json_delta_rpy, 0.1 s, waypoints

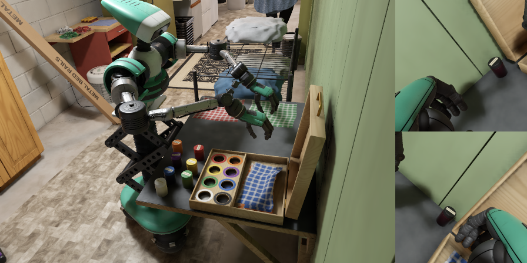R 629 -237 148, 19 7 -98, 97 16 20, 30, tips 15 24 124, 21 69 125, 4 69 125, -13 70 122, -28 72 109. L 637 -45 148, 19 -7 -98, -96 19 -20, 30, tips 15 -25 124, 21 -69 125, 4 -69 125, -13 -70 121, -28 -71 109. Base. Camera 725 -1253 837, -28 79 -55, 96 28 -8

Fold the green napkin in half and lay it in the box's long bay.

{"right": {"position": {"x": 0.1, "y": 16.7, "z": -2.1}, "rotation": {"roll": -0.1, "pitch": -0.2, "yaw": 0.2}, "grip": 0.33, "thumb": {"thumb_x": 0.1, "thumb_y": 0.4, "thumb_z": 0.0}, "index": {"index_x": 0.0, "index_y": 2.0, "index_z": 0.0}, "middle": {"middle_x": 0.0, "middle_y": 1.0, "middle_z": 0.0}, "ring": {"ring_x": 0.0, "ring_y": 1.0, "ring_z": 0.0}, "little": {"little_x": 0.0, "little_y": 2.0, "little_z": 0.0}}, "left": {"position": {"x": 0.7, "y": 17.3, "z": -2.5}, "grip": 0.35, "thumb": {"thumb_x": 0.0, "thumb_y": 2.0, "thumb_z": 0.0}, "index": {"index_x": 0.0, "index_y": -2.0, "index_z": 0.0}, "middle": {"middle_x": 0.0, "middle_y": -1.5, "middle_z": 0.0}, "ring": {"ring_x": 0.0, "ring_y": -2.0, "ring_z": 0.0}, "little": {"little_x": 0.0, "little_y": -1.5, "little_z": 0.0}}, "base": {"forward": -0.7, "left": -0.6, "turn_left": 0.0}}
